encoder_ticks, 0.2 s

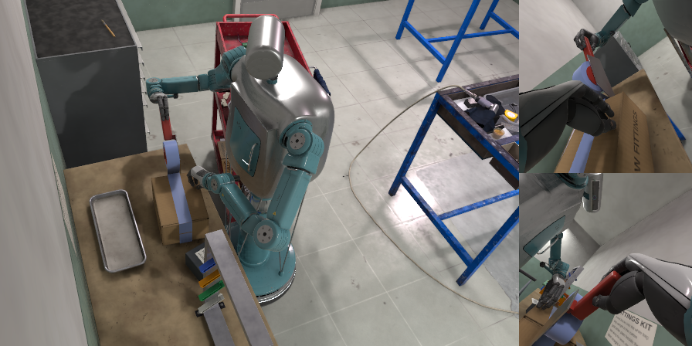R joints -9 39 18 91 143 -92 -89, 316 -302 269, 17 89 -42, 12 40 91, 17, tips 16 28 125, 21 60 125, 4 61 125. L joints 47 36 -87 122 29 -38 21, 295 -37 143, 7 -27 -96, -28 92 -28, 5, tips 15 -36 125, 22 -56 125, 4 -56 125. Torso joints 376. Base. Camera 775 1049 1526, -39 -55 -73, -87 47 11
1940,2487,2256,3079,3673,1005,1034,17,16,28,125,21,60,125,4,61,125,2586,2452,1059,3440,2373,1616,2288,5,15,-36,125,22,-56,125,4,-56,125,376,0,0,2048

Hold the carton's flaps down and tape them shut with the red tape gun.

1946,2477,2251,3077,3684,1004,1034,2,23,68,107,20,34,113,5,49,119,2578,2450,1058,3432,2367,1621,2289,7,18,-35,125,22,-56,126,4,-56,125,376,0,0,2048
